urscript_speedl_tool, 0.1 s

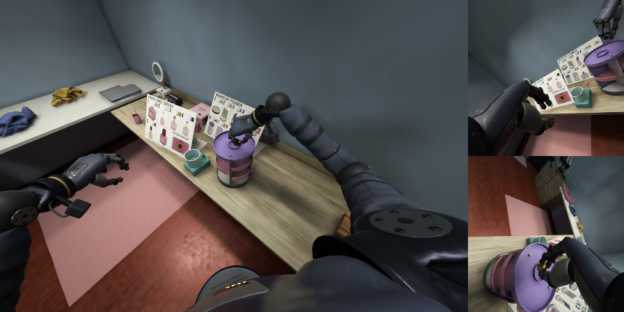R 25 440 464, -1 95 30, -100 0 -3, 8, tips 15 35 124, 24 58 126, 6 58 125, -10 43 56, -22 42 51. L -352 400 279, 6 90 42, -14 43 -89, 22, tips 15 -29 124, 24 -65 125, 6 -65 125, -10 -41 66, -21 -39 60. Base. Head -21 49. Camera 761, 0 75 66, 100 0 0

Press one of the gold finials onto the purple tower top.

speedl(in_tool([0.008, 0.115, 0.047, -0.17, 0.01, -0.58]), a=5) # right
rq_move(255) # right
set_thumb([0.000, 0.000, 0.000]) # right
set_index([0.000, 0.000, 0.000]) # right
set_middle([0.000, 0.000, 0.000]) # right
set_ring([0.000, 0.000, 0.000]) # right
set_little([0.000, 0.000, 0.000]) # right
speedl(in_tool([0.000, 0.000, 0.000, 0.00, 0.00, 0.00]), a=5) # left
rq_move(198) # left
set_thumb([0.000, 0.000, 0.000]) # left
set_index([0.000, 0.000, 0.000]) # left
set_middle([0.000, 0.000, 0.000]) # left
set_ring([0.000, 0.000, 0.000]) # left
set_little([0.000, 0.000, 0.000]) # left
set_base([0.000, 0.000, 0.00])
set_head([0.00, 0.00])
